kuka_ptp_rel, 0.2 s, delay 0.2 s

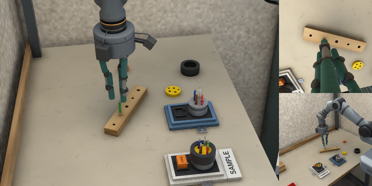R joints -3 -8 52 81 -15 55 -33, 649 88 955, 0 -1 -100, 50 -87 0, 24. Torso joints 856. Camera 674 1090 1677, -6 -81 -59, -99 11 -4

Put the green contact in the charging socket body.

PTP_REL {A1 0.01, A2 0.03, A3 0.59, A4 -0.15, A5 0.15, A6 -0.52, A7 0.12}
